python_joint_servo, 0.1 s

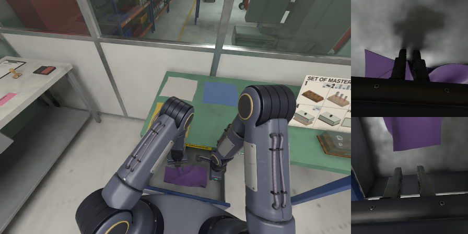R joints -27 57 -21 125 -25 6 -49, 337 -128 811, -1 -1 -100, 100 -2 0, 24. L joints -30 81 -23 100 28 9 12, 400 65 701, 0 0 -100, 25 -97 0, 10. Torso joints 577. Base. Head 10 50. Camera 49 13 1587, 63 11 -77, 17 -98 0
right.servo_j([-0.470, 0.992, -0.360, 2.181, -0.441, 0.105, -0.857])
right.gripper.move(0.024)
left.servo_j([-0.520, 1.420, -0.394, 1.748, 0.481, 0.155, 0.201])
left.gripper.move(0.010)
torso.move(0.577)
base.move(0.000, 0.000, 0.000)
head.move(0.174, 0.873)

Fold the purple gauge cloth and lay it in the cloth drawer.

right.servo_j([-0.470, 0.991, -0.360, 2.181, -0.441, 0.105, -0.857])
left.servo_j([-0.517, 1.425, -0.393, 1.744, 0.481, 0.153, 0.200])
left.gripper.move(0.007)
